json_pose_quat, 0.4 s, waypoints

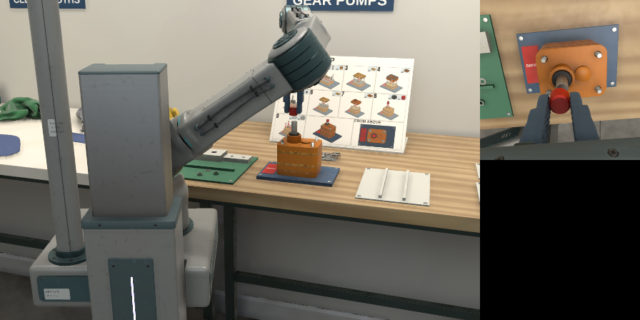R 337 -322 177, 0 1 -100, -30 -95 -1, 21. Camera -1068 -212 492, 95 2 -31, 2 -100 -1
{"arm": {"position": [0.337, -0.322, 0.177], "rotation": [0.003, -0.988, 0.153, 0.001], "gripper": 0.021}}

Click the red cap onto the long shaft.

{"arm": {"position": [0.337, -0.323, 0.166], "rotation": [0.003, -0.988, 0.151, 0.001], "gripper": 0.000}}
